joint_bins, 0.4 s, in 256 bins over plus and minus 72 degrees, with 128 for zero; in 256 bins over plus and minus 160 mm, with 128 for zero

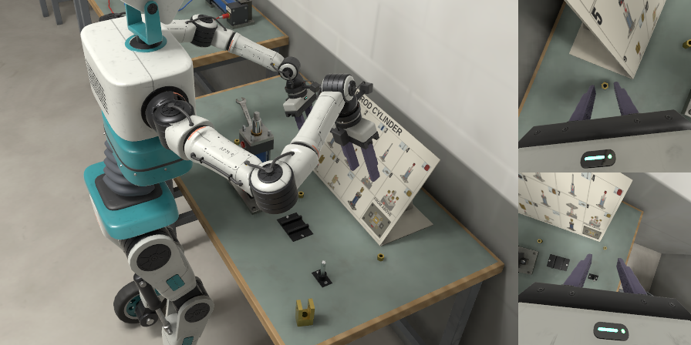R joints 98 77 -84 113 -99 92 24, 466 -409 307, 31 -13 -94, 17 -97 19, 60. L joints 73 17 -96 58 -91 51 -20, 608 49 42, 20 -32 -93, -86 -51 0, 45. Torso joints 384. Base. Camera -292 -1310 1278, 35 68 -65, 89 -45 1

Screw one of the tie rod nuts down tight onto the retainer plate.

128 128 128 128 128 128 128 120 125 125 128 122 128 126 125 89 128 128 128 128
